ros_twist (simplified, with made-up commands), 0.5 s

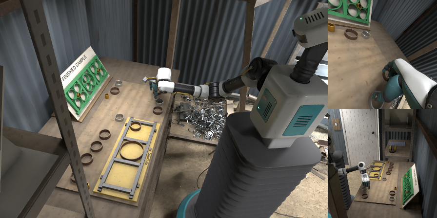R 428 -537 81, 1 -1 -100, 22 -98 1, 45, tips 15 5 124, 15 88 125, 6 43 74, -10 41 65, -22 39 60. Base. Camera 602 598 959, -16 -73 -66, -99 14 9

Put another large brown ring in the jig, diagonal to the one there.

twist: {linear: {x: -0.065, y: -0.131, z: -0.017}, angular: {x: 0.01, y: 0.00, z: -0.05}}
gripper: {position: 0.045}
thumb: {thumb_x: 0.000, thumb_y: 0.000, thumb_z: 0.000}
index: {index_x: 0.000, index_y: 0.000, index_z: 0.000}
middle: {middle_x: 0.000, middle_y: 0.000, middle_z: 0.000}
ring: {ring_x: 0.000, ring_y: 0.000, ring_z: 0.000}
little: {little_x: 0.000, little_y: 0.000, little_z: 0.000}
cmd_vel: {linear: {x: 0.000, y: 0.000}, angular: {z: 0.000}}
